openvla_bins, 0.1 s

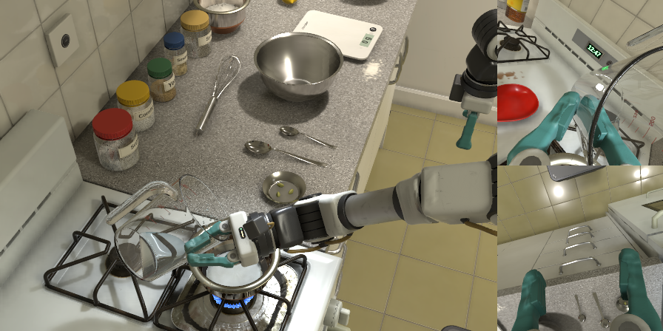R 391 -69 1082, 1 69 72, -36 67 -64, 72. L -82 132 916, -96 27 -6, -26 -83 48, 2. Camera 939, -1 -70 -72

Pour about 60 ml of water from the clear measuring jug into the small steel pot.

128 128 128 128 128 128 255 129 115 134 131 137 119 0
